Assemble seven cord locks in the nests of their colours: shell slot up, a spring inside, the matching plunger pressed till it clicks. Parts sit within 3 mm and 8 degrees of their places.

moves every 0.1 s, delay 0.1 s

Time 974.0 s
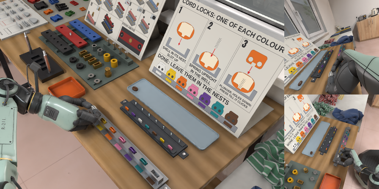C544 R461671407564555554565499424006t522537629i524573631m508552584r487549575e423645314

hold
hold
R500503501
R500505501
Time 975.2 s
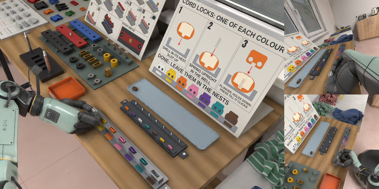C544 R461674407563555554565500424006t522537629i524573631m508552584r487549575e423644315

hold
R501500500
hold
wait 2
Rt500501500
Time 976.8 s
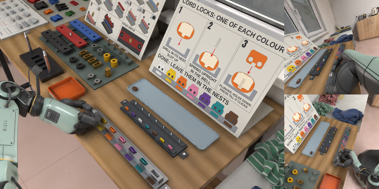C544 R461674407563555554565500424010t523535629i524576631m508552584r487549575e423645314

Rr500500503
Rt499501500m500500502
R500495500t499499500i499501500
R501485500500499500500
R506481504497493503500
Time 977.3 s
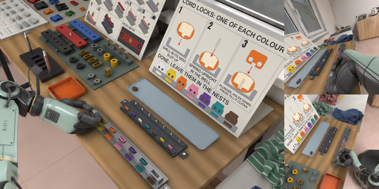C544 R461673407563555554565500424010t522536629i524577631m508552588r487549579e423645314

R514486511493483507500
R520492515490476509500m500500501
R522497517488473509500
R522500518486472507500r500500501
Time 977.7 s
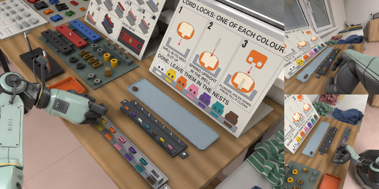C544 R465667411545566560580500440011t522535629i523578631m508552589r487549579e427648310

R522502519486472506500
R521502519485472505500
R521501520485472503500
R521502520485472501500
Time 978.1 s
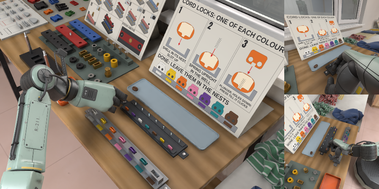C544 R473668419512582555598500478011t522535629i523578631m508552589r487549580e435648308

R521502521484472500500
R519502522484472499500
R519502522485472497500
R519503521486472495500
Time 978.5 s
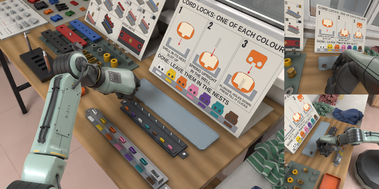C544 R481670428493594535598500520011t522535629i523578631m508552589r487549580e443644317

R518503521486472493500
R517503521487472492500
R516505521488473491500
R512509516491479492500
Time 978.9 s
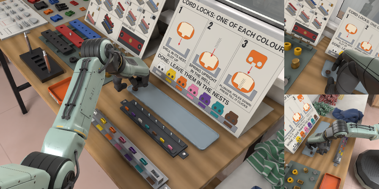C544 R489671436493599510581500559011t522535629i523578631m508552589r487549580e451635328

R507515508495488495500
R502515503499495498500
hold
R500502500
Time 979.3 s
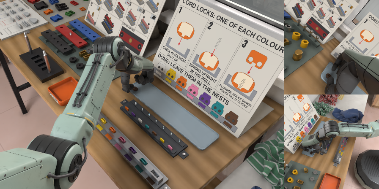C544 R493676440500600499566501575011t522535629i523578631m508552589r487549580e454630333

hold
hold
R500504500
R500507499
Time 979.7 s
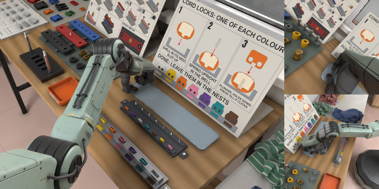C544 R493677440500600500566500575011t522535629i523578631m508552589r487549580e454630332

R500508499
R500506500
R500504500
hold
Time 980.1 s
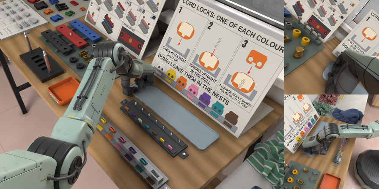C544 R493680440500600500566500575011t522535629i523578631m508552589r487549580e454631332

hold
Rt500503500i500496500
Rt500505500i501494500
hold
Ri501494499
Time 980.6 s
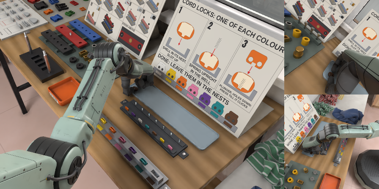C544 R493680440500600500566500575007t522537629i524575631m508552589r487549580e454631332

Ri500494499
Rt500501500i500495500
Rt500498499i500499499m500500499r500500499
Rt500499499m500500497r500500497
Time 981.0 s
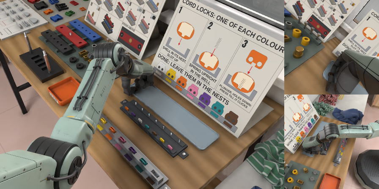C544 R493680440500600500566500575002t522539629i524569631m508552589r487549580e454631332

Rt501503499i501497499m500500496r500500496
Rm500500496r500500496
Ri500498500m500500497r500500497
Rm500500497
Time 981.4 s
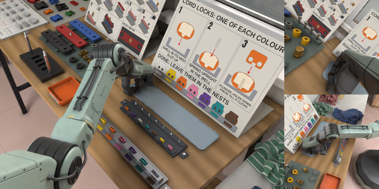C544 R493680440500600500566500575002t522539628i525568631m508552585r487549576e454631332

Rr500501499
R501497499500499500500t500502499
R502491498500496500500
R507490495500489500500
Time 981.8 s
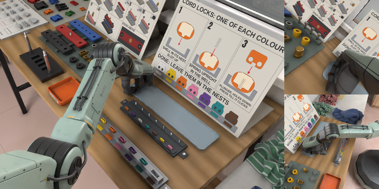C544 R493680440500600500566500575001t522540628i524568631m508552582r487550574e454631332

R514494491500480500500t500502499i500498499r500500499
R518498487500474500500t500502500
R518499486500472500500
R518500487500472501500
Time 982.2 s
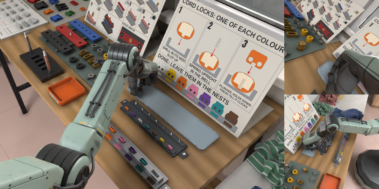C544 R498677436500600500543500590001t522540628i525568630m508552582r487550573e459633328

R518500487500471501500t500502499i500498499
R519499486500471501500
R519499486500470501500
R519499486500470501500
